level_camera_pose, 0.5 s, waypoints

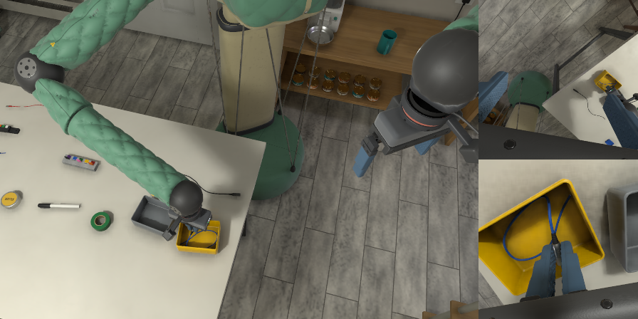R -132 1078 402, 0 100 0, -93 0 36, 9. L 254 539 322, 0 100 0, -93 0 -35, 110. Camera 1131, 0 86 51, 100 0 0
R467770351500600500407500536009 L564635331500600500407500465110

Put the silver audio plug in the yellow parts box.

R467778351500600500407500535000 L564635331500600500406500465110
